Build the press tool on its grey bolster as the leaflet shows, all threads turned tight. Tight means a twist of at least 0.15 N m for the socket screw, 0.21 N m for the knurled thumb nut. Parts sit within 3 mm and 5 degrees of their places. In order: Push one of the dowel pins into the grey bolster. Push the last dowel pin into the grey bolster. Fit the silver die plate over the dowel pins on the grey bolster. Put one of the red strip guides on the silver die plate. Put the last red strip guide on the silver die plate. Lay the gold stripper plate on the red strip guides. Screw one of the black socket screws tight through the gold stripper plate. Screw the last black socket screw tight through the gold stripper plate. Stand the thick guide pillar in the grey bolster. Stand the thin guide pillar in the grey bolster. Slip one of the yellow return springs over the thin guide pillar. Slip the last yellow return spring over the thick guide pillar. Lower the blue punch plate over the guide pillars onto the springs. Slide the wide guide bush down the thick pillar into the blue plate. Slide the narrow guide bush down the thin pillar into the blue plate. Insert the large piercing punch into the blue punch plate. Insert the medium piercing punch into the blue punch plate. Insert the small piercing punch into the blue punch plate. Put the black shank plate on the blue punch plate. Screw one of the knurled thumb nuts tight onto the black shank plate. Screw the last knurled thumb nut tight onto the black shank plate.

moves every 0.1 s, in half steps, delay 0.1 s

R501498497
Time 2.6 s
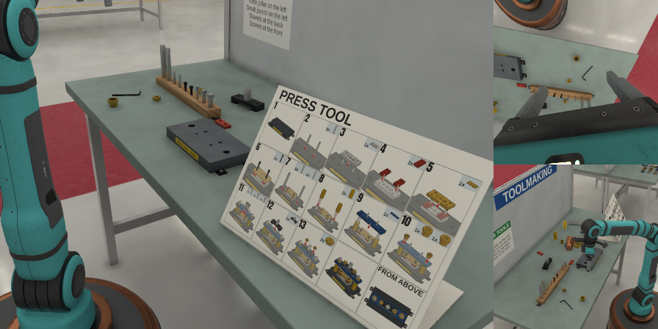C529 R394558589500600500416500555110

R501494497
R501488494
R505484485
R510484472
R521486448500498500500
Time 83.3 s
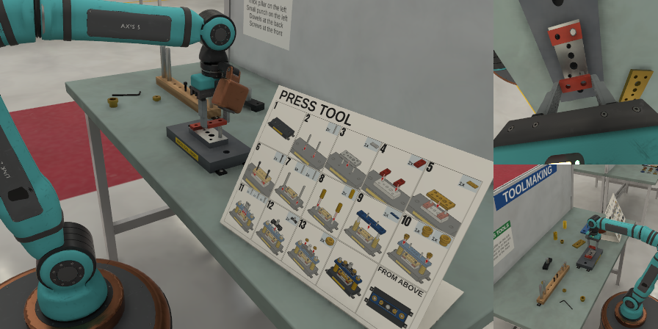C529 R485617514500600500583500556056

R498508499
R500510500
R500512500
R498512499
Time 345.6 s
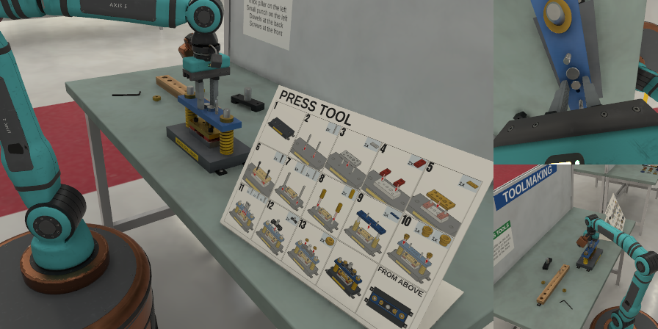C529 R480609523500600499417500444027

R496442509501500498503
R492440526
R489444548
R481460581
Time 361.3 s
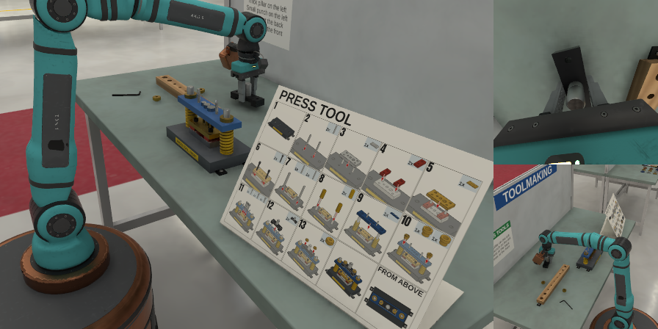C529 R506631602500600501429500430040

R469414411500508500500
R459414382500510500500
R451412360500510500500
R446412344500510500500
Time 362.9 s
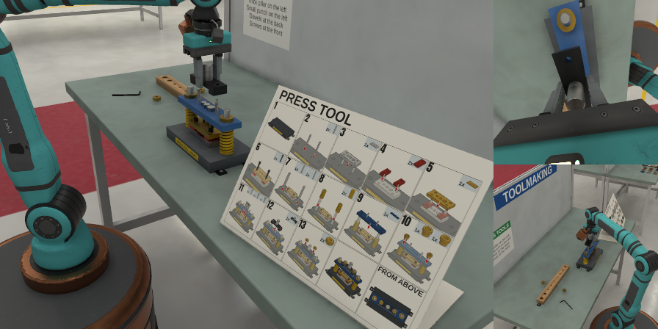C529 R480595523500600501417501444040

hold
hold
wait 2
R497494501500502500500
R497496501
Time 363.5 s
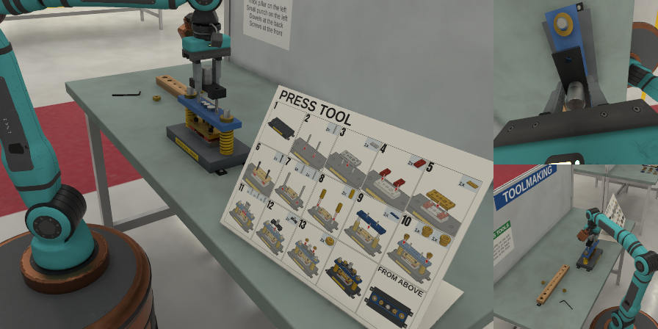C529 R480597522500600500417500444040

R497500501
R497502501
R497504501
R497506498
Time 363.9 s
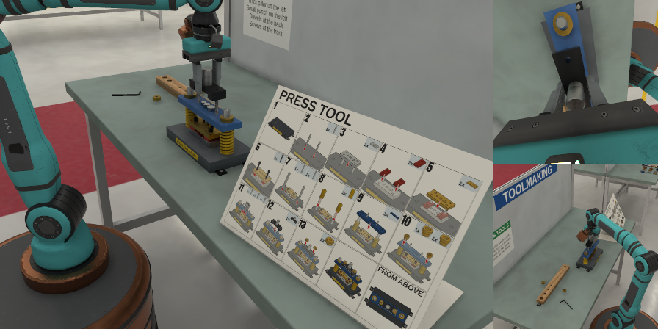C529 R480598522500600500416500445040

R497506498
R497508498
R497508501
R497508501
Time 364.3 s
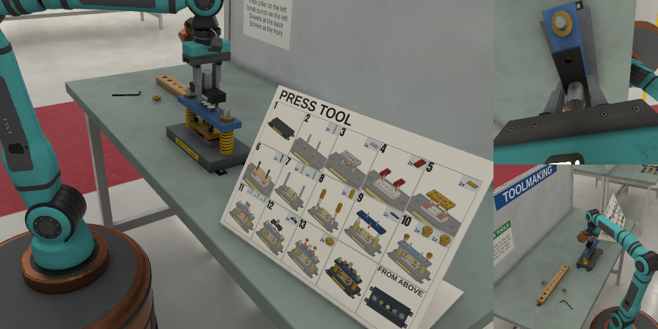C529 R480600522500600500416500445040

R497508501
R498506499
R498508499
R497508498
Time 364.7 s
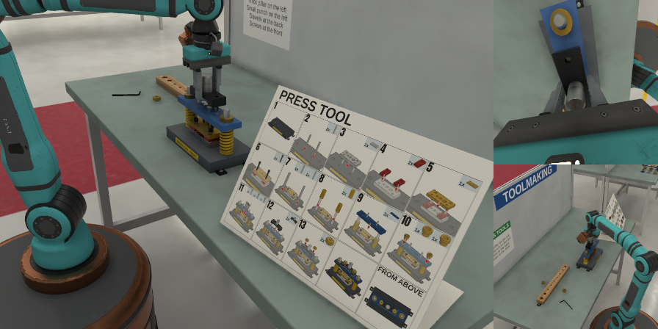C529 R480602522500600500416500445040

R496508499
R496508499
R497508501
R498508499
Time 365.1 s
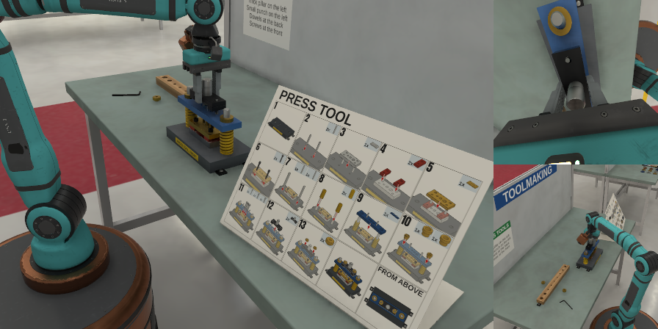C529 R480604522500600500416500445040

R498508499
R498506499
R497508501
R496508499
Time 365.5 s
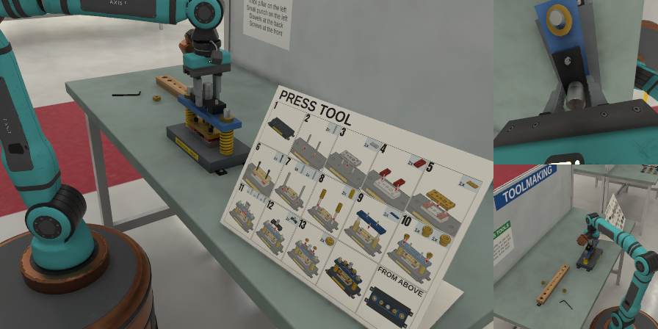C529 R480607522500600500416500445040

R496506499
hold
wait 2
R498504499500500500512
R498502499
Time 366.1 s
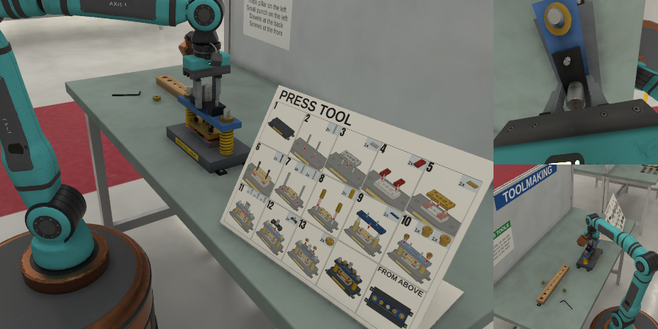C529 R480608522500600500416500445040

hold
hold
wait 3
R498478499
R498458499
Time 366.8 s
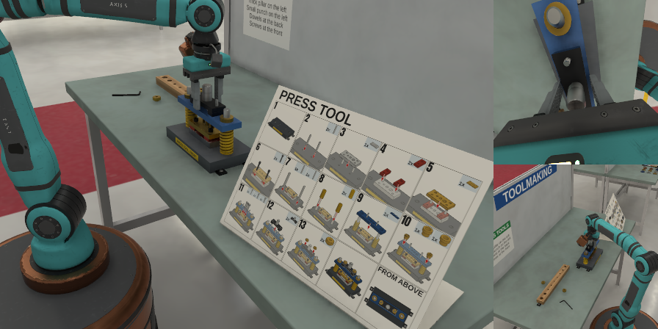C529 R480608522500600500416500445052

R497434501
R497422501
R496416502
R494422506500498500500
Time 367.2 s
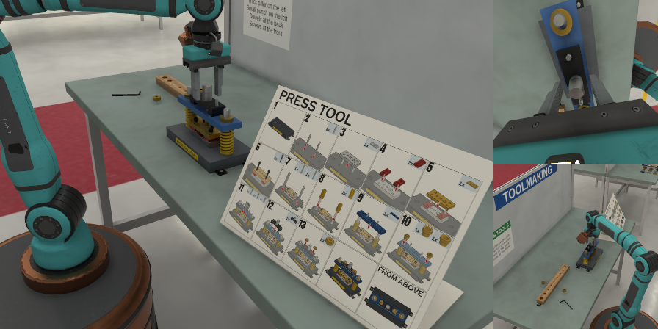C529 R480600522500600500416500445052

R485444519500494500500
R476466537500488500500
R458492566500480500500
R444514590500474500500
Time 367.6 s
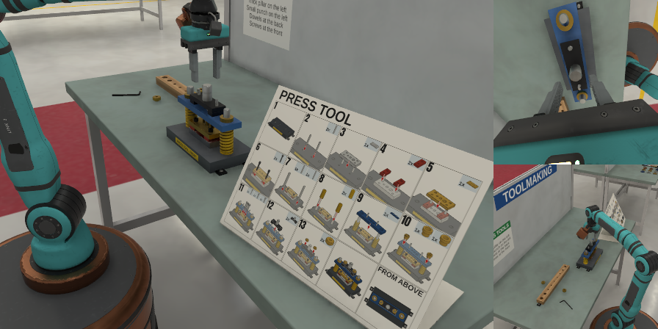C529 R479590525500600500418500443052

R429532617500468500500
R418544634500466500500
R413554645500464500500
R410562650503462500500
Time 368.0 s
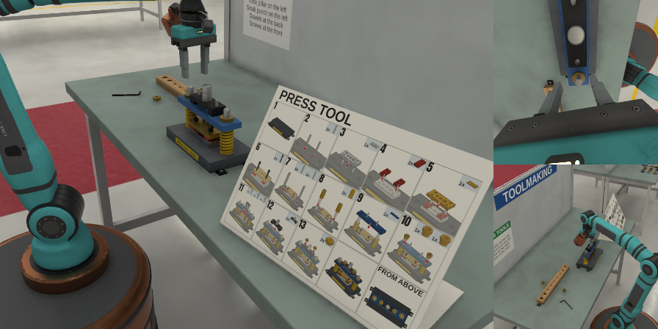C529 R469594541500600499428500431052

R410566650503462500500
R410570651503462500500
R408572651501464502500
R409574651503464501500
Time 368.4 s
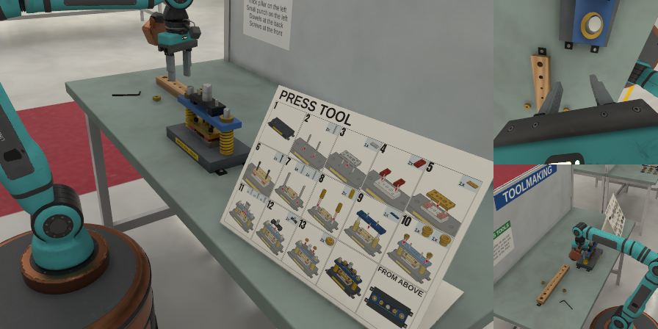C529 R455604565501600499444500417052

R409574651504462502500
R411574647504462503500
R418570636503464501500
R426568621503468501500
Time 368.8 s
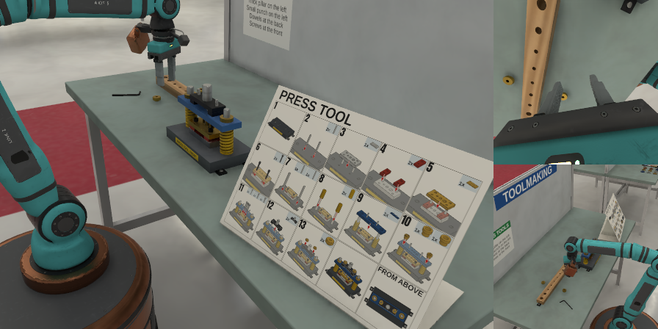C529 R441616589500600499462499408052

R442564595503474501500
R456558570502480501500
R474548542502486501500
R487538522
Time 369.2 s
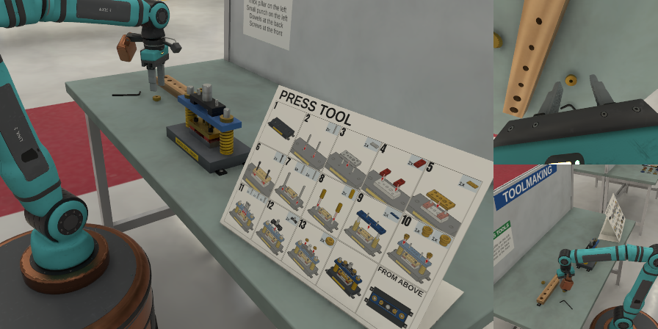C529 R431627606500600499477499403052

R493524508
hold
hold
hold
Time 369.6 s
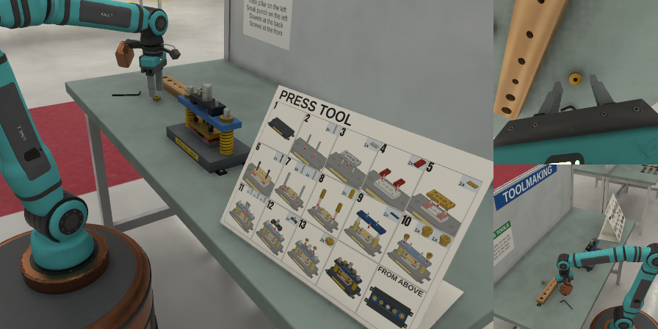C529 R430632609500600500480500402052

hold
R500502498
R500508498
R500516498
R498522498
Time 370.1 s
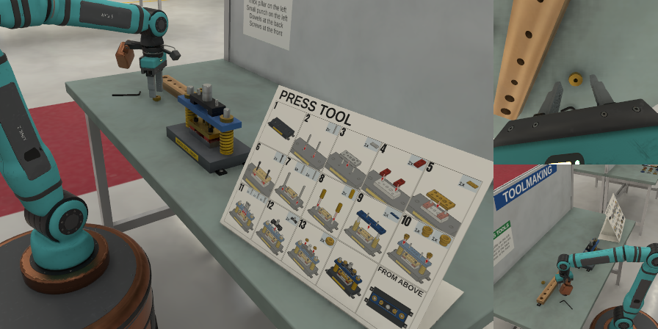C529 R430633609500600500480500402052

R498522498
R498518498
R500510500
hold
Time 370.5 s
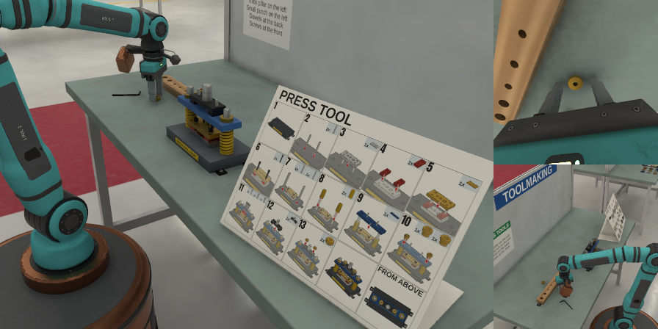C529 R430636609500600500480500402052

hold
R500500498
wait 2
R498498498500500500465
hold
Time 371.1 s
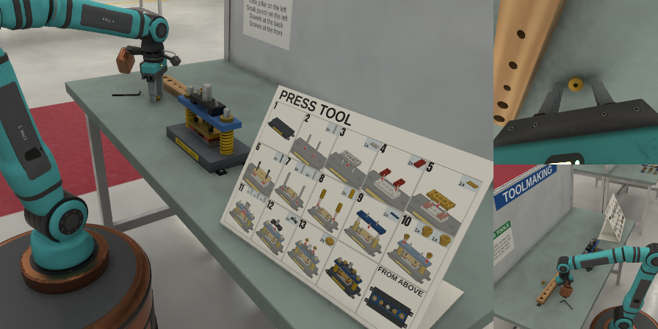C529 R430637609500600500480500402052

hold
hold
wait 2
R500488498
R500476498
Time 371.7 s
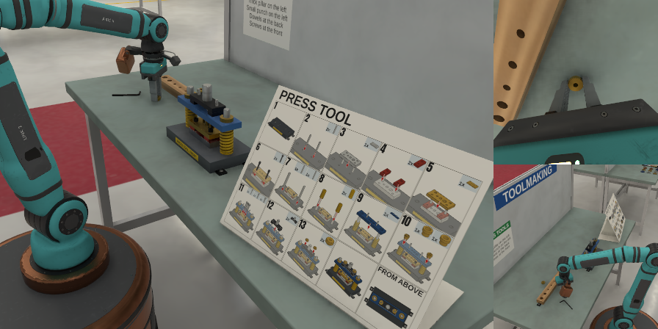C529 R430637609500600500480500402026

R503462493
R507450486
R518440468
R530434445
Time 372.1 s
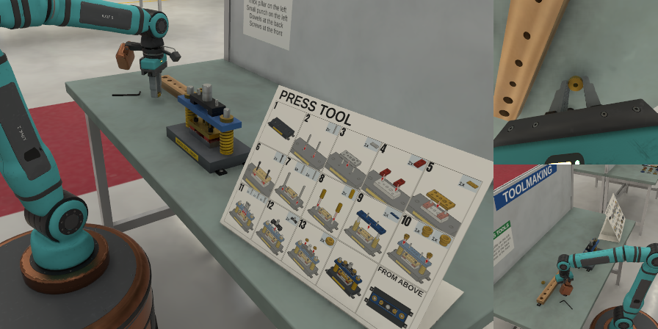C529 R430632609500600500480500402026

R546428415
R559424388
R571422367498498498500
R580420355498498498500
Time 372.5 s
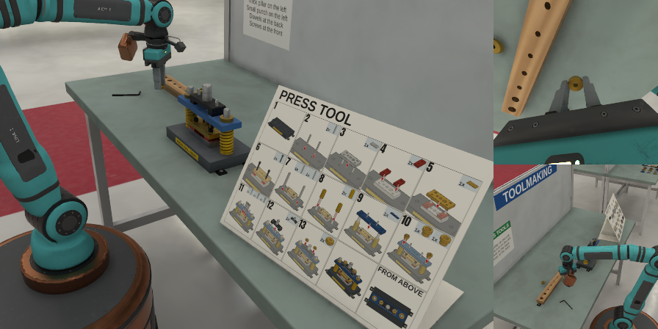C529 R436622598499600501480501402026

R583420348498498498500
R585420344
R583420343498498498500
R584422343
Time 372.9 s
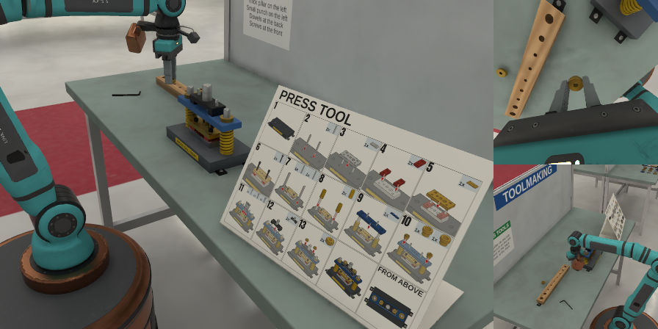C529 R450609575499600501482501402026

R584426343
R583432346
R574438360496498499500
R565448378
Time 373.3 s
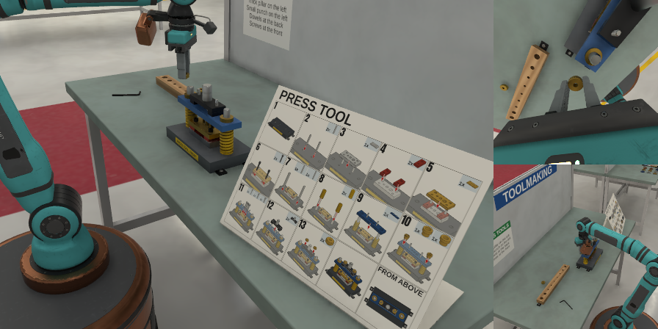C529 R463597551499600501482501402026

R548462408
R533476433
R520500460
R509518480500500500500
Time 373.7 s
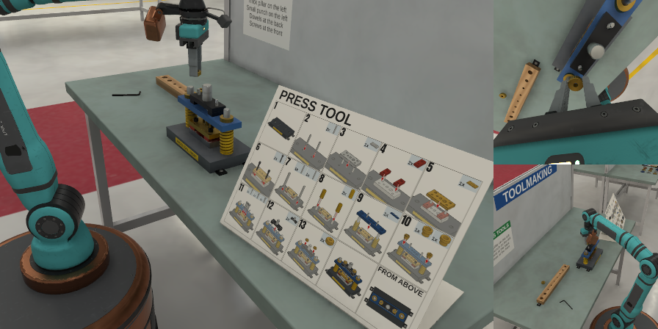C529 R472591534500600500483500401026

R503532491
R500536498
R498526498
hold
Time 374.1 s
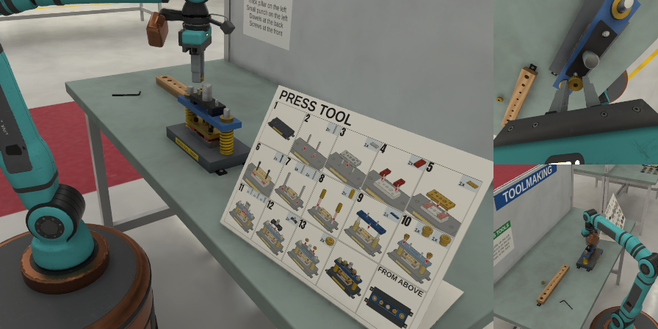C529 R473595532500600500483500401026

hold
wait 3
R498500500
R498504500
R498506500
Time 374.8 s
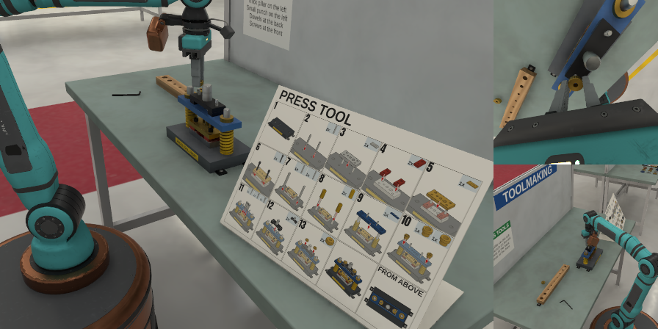C529 R473597532500600500483500401026

R498510498
R498510498
R498512498
R498512498
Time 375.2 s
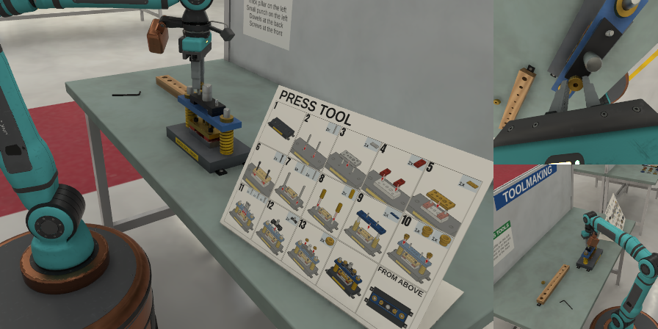C529 R473598532500600500483500401026

R498514498
R498512498
R500510498
hold
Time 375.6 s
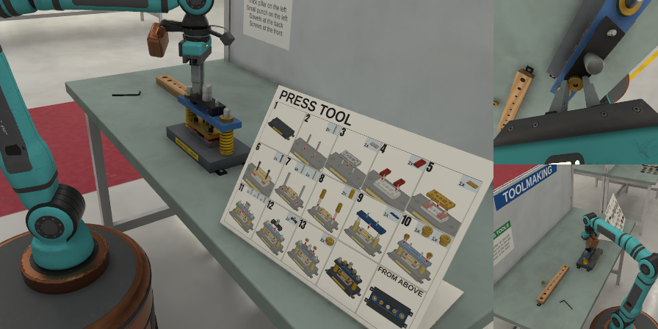C529 R473601532500600500483500401026

hold
hold
R498500500500546500500
R500498500500592500500
R500498500500630500500
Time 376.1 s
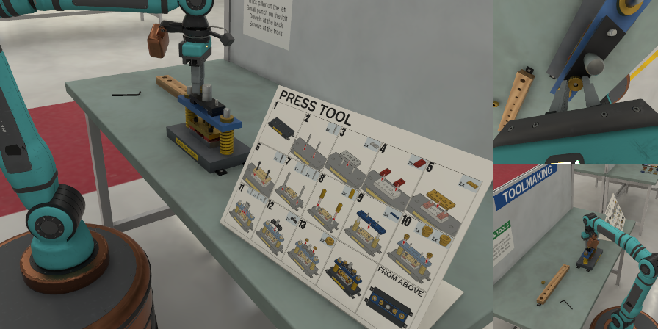C529 R473601532500600500479500402026

R500498500500640500500
R499498498500618500500
R499498499500590500500
R498498499500566500500
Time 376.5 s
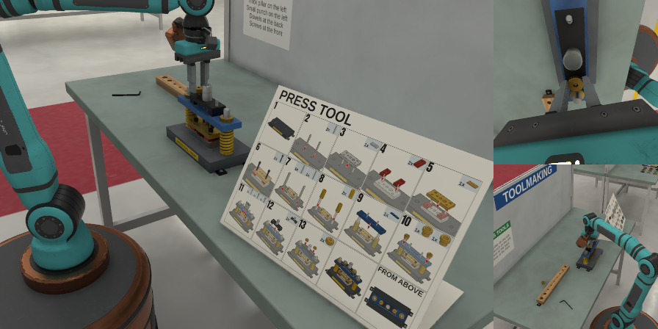C529 R473601532499600500421500439026

R498498499500554500500
R498498499500550500500
R498498499500552500500
R500498500500578500500
